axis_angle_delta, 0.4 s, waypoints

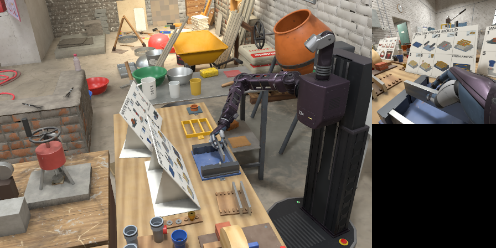R 510 -152 92, 20 70 -68, 98 -13 15, 3, tips 14 31 104, 18 48 106, 1 45 105, -10 43 102, -22 42 91. Base. Camera 1220 1140 1031, -34 -81 -48, -91 41 -6

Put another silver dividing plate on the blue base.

position: 0.0 -0.1 0.0; rotation: -0.92 -0.10 0.38 4.5; gripper: 0.0; thumb: 0.3 4.1 -2.9; index: -0.1 -2.7 -1.5; middle: 0.4 -1.0 -0.5; ring: 0.1 -0.5 -0.3; little: 0.0 0.0 0.0
base: 0.0 0.0 0.0
